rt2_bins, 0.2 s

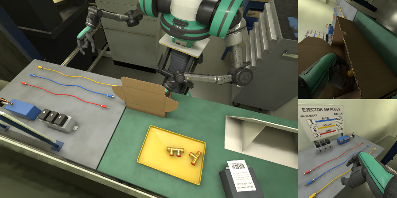R 419 -422 198, 37 44 -82, 77 -64 0, 25, tips 15 19 125, 15 74 126, 6 43 74, -10 41 66, -21 39 59. L 445 77 28, 53 25 -81, -43 90 0, 20, tips 15 -23 124, 15 -73 126, 6 -43 73, -10 -40 65, -22 -40 58. Base. Camera 817 303 783, -44 -33 -84, -55 83 -3

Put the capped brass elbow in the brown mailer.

0 128 128 128 128 128 128 190 128 128 128 128 128 128 128 128 128 128 128 128 128 128 128 125 131 159 133 126 137 254 129 114 125 130 139 125 128 128 125 128 128 125 128 127 125 128 128 128
